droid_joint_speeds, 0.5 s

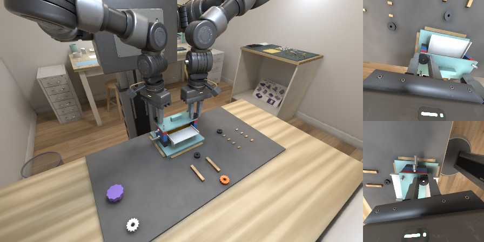R joints 105 5 -110 122 -66 3 95, 387 -55 124, 0 0 -100, -94 -34 0, 24. L joints 111 8 -121 117 -56 6 14, 433 88 124, 0 0 -100, -1 -100 0, 24. Torso joints 770. Base. Camera 880 -238 497, -69 41 -59, 50 87 1

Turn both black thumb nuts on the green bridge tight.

[-0.03, 0.01, 0.03, -0.01, -0.05, -0.01, 1.14, 1.00, 0.04, -0.03, -0.06, 0.00, 0.08, 0.02, -1.14, 1.00, 0.001, 0.000, 0.000, 0.000]
